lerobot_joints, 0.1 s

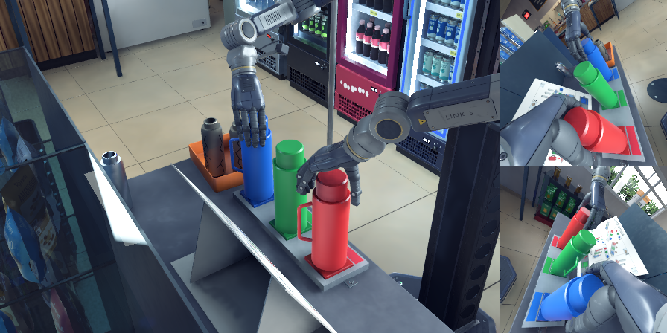R joints 62 59 -89 88 87 -65 -52, 471 -190 213, 0 0 -100, 32 95 0, 86, tips 16 -3 125, 21 98 125, 4 98 126, -12 97 122, -27 95 107. L joints 50 81 -114 98 88 -32 -17, 456 111 213, 0 1 -100, -47 88 1, 86, tips 15 4 124, 21 -98 125, 3 -98 125, -12 -98 122, -28 -97 106. Torso joints 797. Base. Camera 955 801 844, -35 -75 -55, -89 45 -6
{"right_j1.pos": 62.1, "right_j2.pos": 58.9, "right_j3.pos": -88.8, "right_j4.pos": 88.0, "right_j5.pos": 87.1, "right_j6.pos": -65.2, "right_j7.pos": -52.1, "right_grip.pos": 89, "right_thumb_x.pos": 15.5, "right_thumb_y.pos": -3.2, "right_thumb_z.pos": 124.6, "right_index_x.pos": 20.9, "right_index_y.pos": 97.6, "right_index_z.pos": 125.3, "right_middle_x.pos": 3.5, "right_middle_y.pos": 97.7, "right_middle_z.pos": 125.5, "right_ring_x.pos": -12.5, "right_ring_y.pos": 97.5, "right_ring_z.pos": 121.6, "right_little_x.pos": -27.3, "right_little_y.pos": 94.6, "right_little_z.pos": 107.1, "left_j1.pos": 50.1, "left_j2.pos": 81.5, "left_j3.pos": -113.8, "left_j4.pos": 98.1, "left_j5.pos": 87.9, "left_j6.pos": -32.0, "left_j7.pos": -16.8, "left_grip.pos": 90, "left_thumb_x.pos": 14.8, "left_thumb_y.pos": 3.8, "left_thumb_z.pos": 124.1, "left_index_x.pos": 20.8, "left_index_y.pos": -97.7, "left_index_z.pos": 125.3, "left_middle_x.pos": 3.5, "left_middle_y.pos": -97.7, "left_middle_z.pos": 125.2, "left_ring_x.pos": -12.3, "left_ring_y.pos": -97.6, "left_ring_z.pos": 121.5, "left_little_x.pos": -27.6, "left_little_y.pos": -96.8, "left_little_z.pos": 106.2, "t1.pos": 796.5, "forward.pos": 0.0, "left.pos": 0.0, "turn_left.pos": 0.0}

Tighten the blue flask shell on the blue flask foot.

{"right_j1.pos": 57.6, "right_j2.pos": 60.4, "right_j3.pos": -86.8, "right_j4.pos": 82.0, "right_j5.pos": 93.5, "right_j6.pos": -71.4, "right_j7.pos": -66.6, "right_grip.pos": 90, "right_thumb_x.pos": 15.4, "right_thumb_y.pos": -3.8, "right_thumb_z.pos": 124.6, "right_index_x.pos": 21.1, "right_index_y.pos": 98.2, "right_index_z.pos": 125.2, "right_middle_x.pos": 3.6, "right_middle_y.pos": 98.0, "right_middle_z.pos": 125.5, "right_ring_x.pos": -12.5, "right_ring_y.pos": 97.7, "right_ring_z.pos": 121.5, "right_little_x.pos": -28.1, "right_little_y.pos": 97.9, "right_little_z.pos": 105.1, "left_j1.pos": 52.4, "left_j2.pos": 77.6, "left_j3.pos": -112.5, "left_j4.pos": 103.4, "left_j5.pos": 63.3, "left_j6.pos": -35.3, "left_j7.pos": 13.6, "left_grip.pos": 90, "left_thumb_x.pos": 14.8, "left_thumb_y.pos": 4.6, "left_thumb_z.pos": 124.1, "left_index_x.pos": 20.7, "left_index_y.pos": -97.6, "left_index_z.pos": 125.3, "left_middle_x.pos": 3.5, "left_middle_y.pos": -98.3, "left_middle_z.pos": 125.1, "left_ring_x.pos": -12.3, "left_ring_y.pos": -98.0, "left_ring_z.pos": 121.5, "left_little_x.pos": -27.3, "left_little_y.pos": -97.6, "left_little_z.pos": 106.2, "t1.pos": 796.7, "forward.pos": 0.0, "left.pos": 0.0, "turn_left.pos": 0.0}
